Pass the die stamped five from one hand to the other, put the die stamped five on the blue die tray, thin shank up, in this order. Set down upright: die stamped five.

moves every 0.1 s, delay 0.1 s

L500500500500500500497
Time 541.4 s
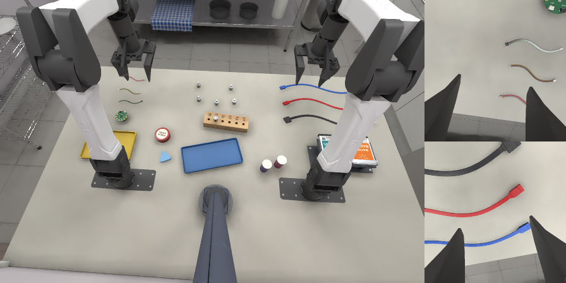C564 R584628372499600496400500506075 L436630379500600496400500506075

L504500498
L512499495500500500496
L523499489
L535498483501500500497
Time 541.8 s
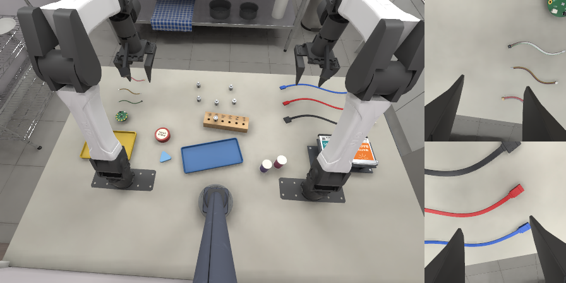C564 R584628372499600496400499506075 L439630378500600495400500506068

L545498477
L553497475502500500496
L556497473
L557497472501500500497
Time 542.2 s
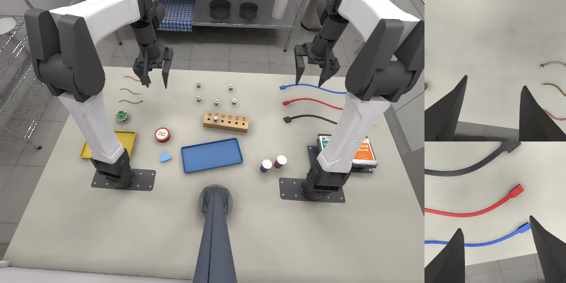C564 R584628372499600496400499506075 L456629370500600497400500506061

L555498471501499500500
L556499471501499500496
L555500471
L555502472501500500497
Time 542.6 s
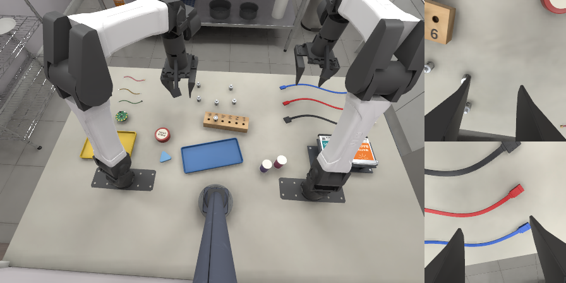C564 R584628372499600496400499506075 L477629359500600498400500506054

L553505474
L548508477501500501496
L541510480
L534512484501500500497
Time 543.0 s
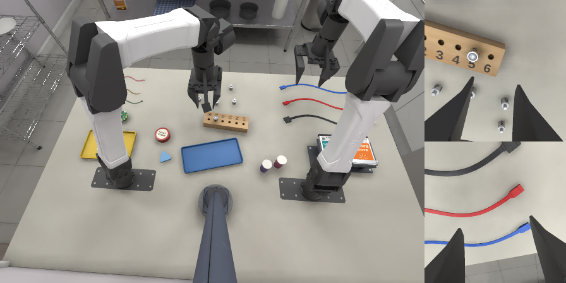C564 R584628372499600496400499506075 L496631350500600499400500506047

L525512489
L515511495
L508507498
L503504500
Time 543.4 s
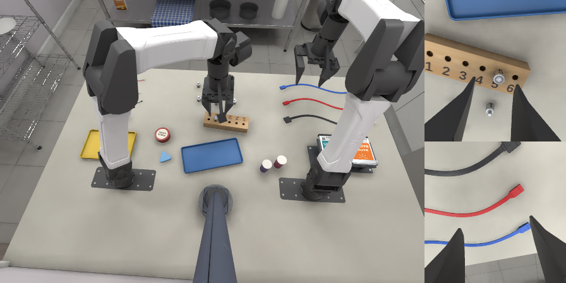C564 R584628372499600496400499506075 L504635346500600499400500506044

hold
hold
L499506502499500502497
L496510506498500502494
L495515507497500502500
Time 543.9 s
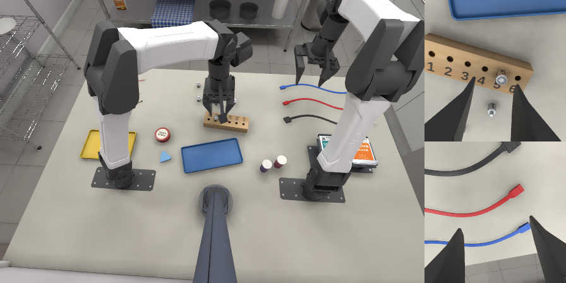C564 R584628372499600496400499506075 L505635346500600499400500506041

L494518509497499502497
L495518507
L496516505498500501497
L498513502
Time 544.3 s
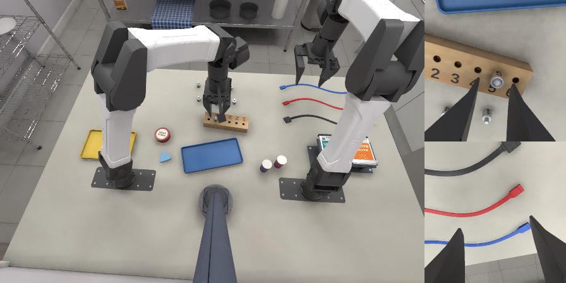C564 R584628372499600496400499506075 L503641349498600496400498505035

L499510501
hold
L499504500
hold
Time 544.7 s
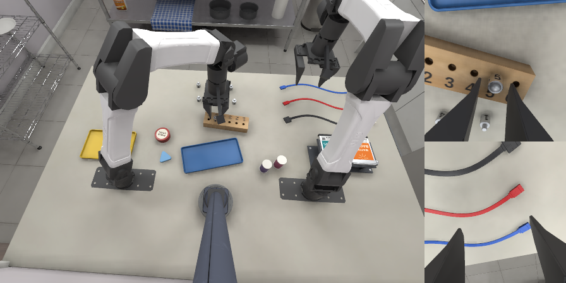C564 R584628372499600496400499506075 L503644349498600495400498506032

hold
L500503500499500501477
hold
L499502501500500500500
hold
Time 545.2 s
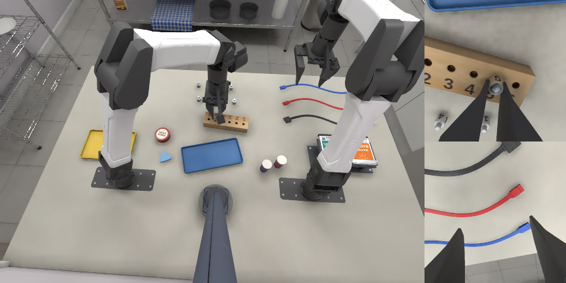C564 R584628372499600496400499506075 L503644349497600495400497506015

R499500499 L499501501
R494499496503497504500 L499496500
R489497491507494507496 L500491500500500499500
R481494486511491511500 L501486500499499494500
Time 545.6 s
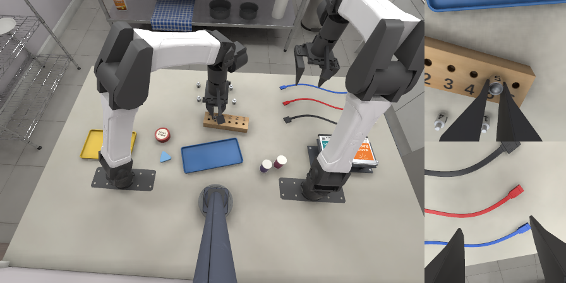C564 R583628371498600497400498505075 L502644349497600495400497506015

R477492485513489512500 L502482500499499488500
R475492484513488513500 L502481499499498483500
R475493484513488514497 L503483499499498481500
R475494483513489514500 L503486498498498480500
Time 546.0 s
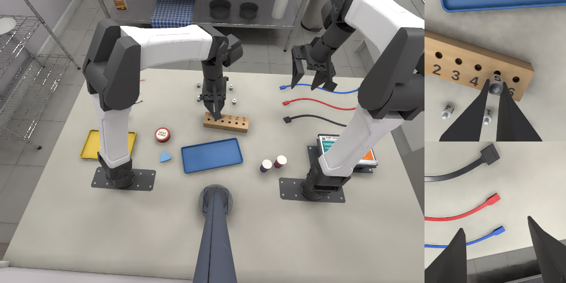C564 R576626366483598511402484490071 L503639349509599494401510504015

R475494483513488513500 L502488498497498480500
R475493483513488513500 L502487497497498480500
R476493484513488514496 L502486497498498480500
R475493485513488514500 L502485497499498480500
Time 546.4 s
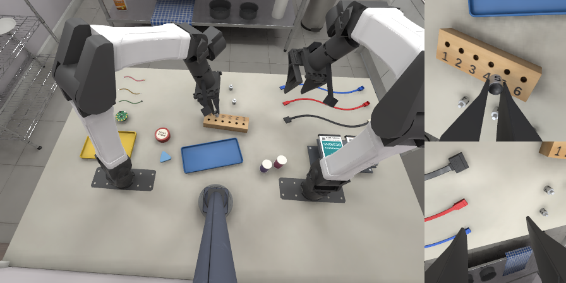C564 R566623360463590523409470472068 L504635348534593491406534500015

R473493484514488514500 L502485497499498479500
R474493484514488514500 L502485497498498479500
R475494483513488513497 L502486497498498480500
R475494484513488513500 L502487496498498480500
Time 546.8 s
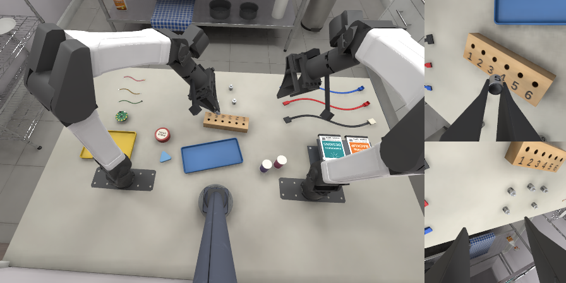C564 R557621354444577530421461453064 L505630347558581490418558496015

R475494483513488513500 L502487495498498480500
R475494483513488514500 L501486495498498479500
R475494483513488514496 L501486495498498479500
R474494483513488514500 L501486495498497479500
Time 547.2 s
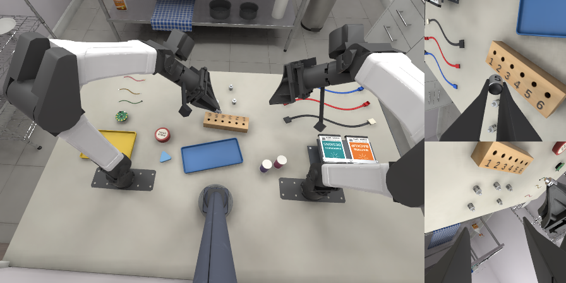C564 R548618348427560532437458435061 L505626345576564489435576492015

R474493484513488514500 L500486495498497480500
R475493485513488513500 L500486494498498480500
R475493486513488513496 L500486494498498480500
R474492486513488514500 L500488494498498481500
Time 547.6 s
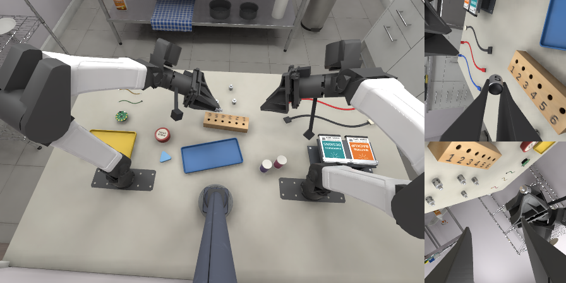C564 R538616342413541528455461420057 L505621344591541491458590488015

R472492486513488514500 L499488494498499483500
R472494486513488514500 L499489494499499485500
R473495487512488513497 L499490495499499486500
R474496489511489513500 L498493495498499487500
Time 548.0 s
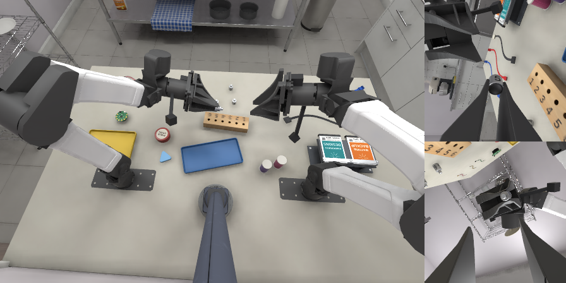C564 R528613338404520520474469408053 L506617342598520493479597485015

R476496491511490512500 L498494495498499488500
R480497492509491509500 L498495495499499490500
R485499494506493506500 L498495496499500492500
R491500496503496504500
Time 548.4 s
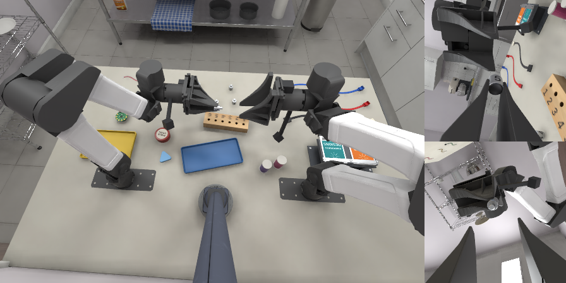C564 R519611335401503510490480402050 L505614340600504494495598483015

R496501497500498502497 L499500499500500498500
R499501497499499500497
hold
R500501498500499500500
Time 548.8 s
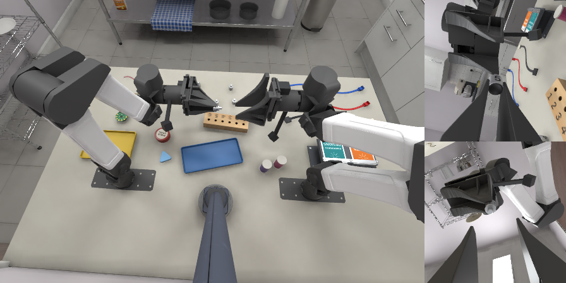C564 R517611334400500507493483402047 L505614340600500494499599483015

hold
hold
hold
R495501501500500500497
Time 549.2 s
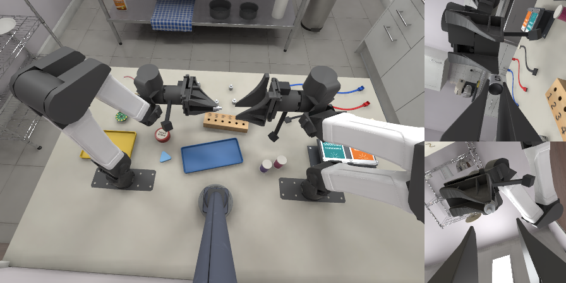C564 R517611334400500506494483402047 L505614340600500494499599483015

R490500502500500499495
R483499505
R478497507501501499497
R477498507
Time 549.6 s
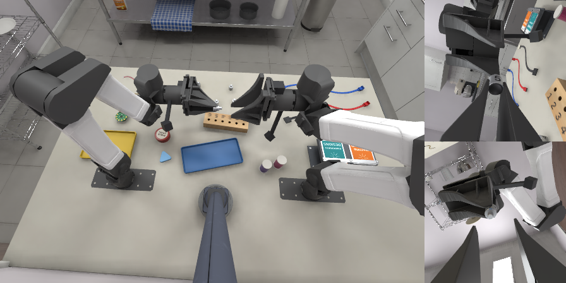C564 R513611335400501507493483402039 L505614340600500494499599483015

R479499505501501499497
R482499504
R485499503500501500497
R489499502
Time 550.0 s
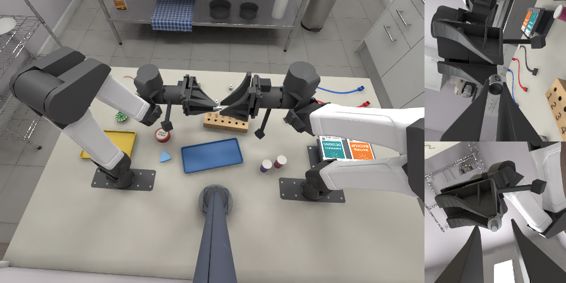C564 R505611337400502508492483402033 L505614340600500494499599483015

R493499502
R496498501501500500500
hold
hold
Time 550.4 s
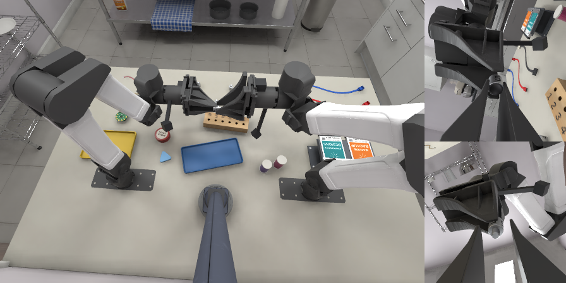C564 R503611337400502508492483402033 L505614340600500494499599483015

hold
R499498501500500500476
hold
hold
hold
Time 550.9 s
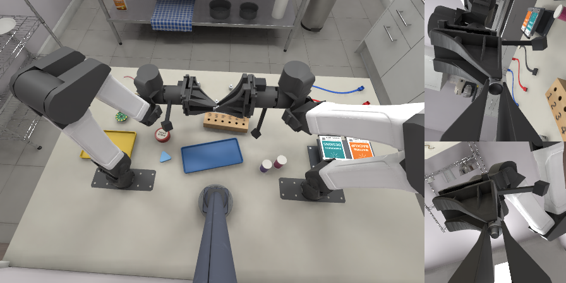C564 R503611337400502508492483402015 L505614340600500494499599483015

R499499501
hold
hold
L500500499500500500519
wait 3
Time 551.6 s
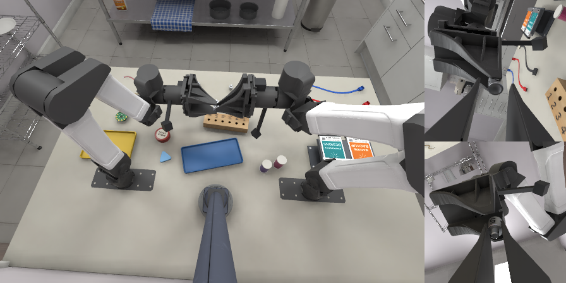C564 R503611337400502508492483402015 L505614340600500494499599483034

R500500500501500498500 L498501500500500502500
R503501499500500494500 L494501500501501504500
R505502496500500490500 L490501501501501507505
R505504492500500486500 L487499503502500508500
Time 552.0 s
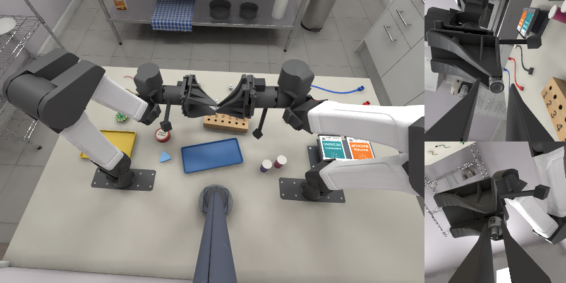C564 R504612337401508508491482402015 L504615340600504493495598483034

R503507489501500482500 L486499504503500508500
R501510487500500480500 L486498503503501508500
R499511487500499479500 L486499504502501509504
R498512487500499479500 L485498504502501509500
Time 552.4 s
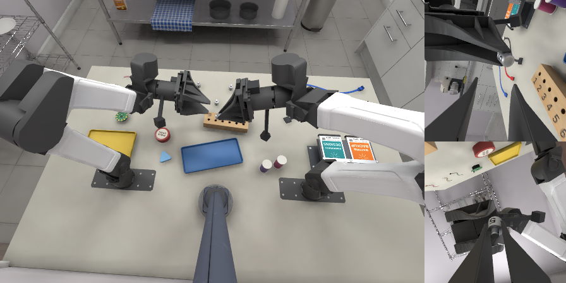C564 R505616332405531507487484402015 L499615341599516494484598486043

R496511488501499479500 L484497504503501509500
R496511488500500480500 L484497504503502509500
R496512489500500480500 L482497506504502511504
R496513489500500479500 L479497509504501513500
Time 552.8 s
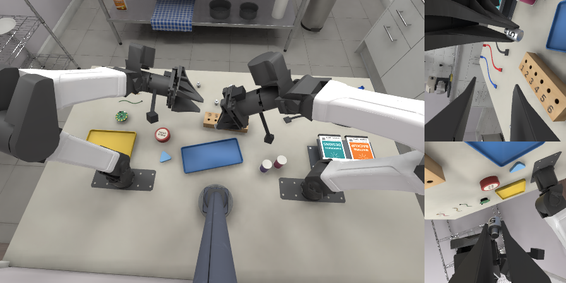C564 R504621327418556506484487402015 L493615342595529492470595489047

R495514490500499479500 L475499511504501516500
R495514491500499479500 L473501512504502519500
R496515491499500479500 L471501514504502520505
R496515491499500479500 L470500516505502521500
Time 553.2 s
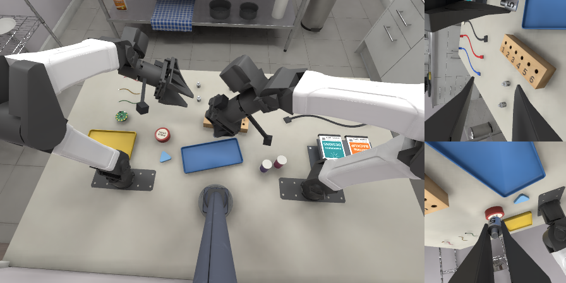C564 R503627323437577505482491402015 L484615347587550493450586495052

R497516492499500479500 L470499517505502521500
R497516493499500479500 L471499517504502521500
R497517493499500479500 L470499518504502520504
R498517494499499479500 L469499519504502519500
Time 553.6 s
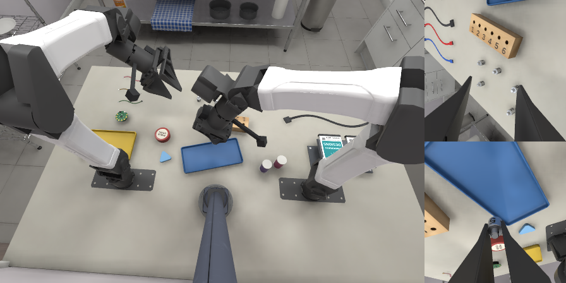C564 R502634320460592504480495402015 L473615353570571495429570501056

R500518495499499479500 L469499519503502515500
R500518497499500479500 L471498520502501508500
R501516497500500481500 L475499518501500503504
R501513498500500484500 L481499515
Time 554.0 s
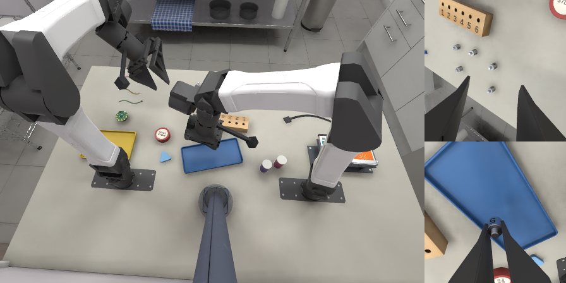C564 R502640318487599502480499402015 L462615360557582497418557505060

R501509498500500489500 L488499510
R500504500500500494500
L497500502
R499500500
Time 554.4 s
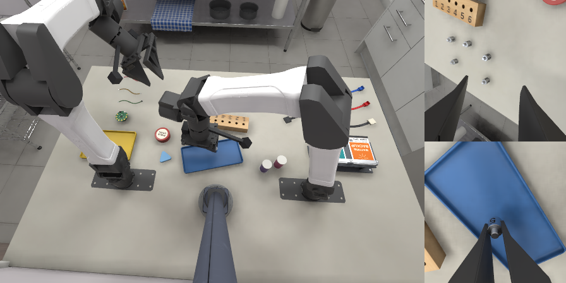C564 R503643318500600502480502402015 L458614363557582497418557505060

hold
R500503500
R500506500
R500511499500501499500
R501514499
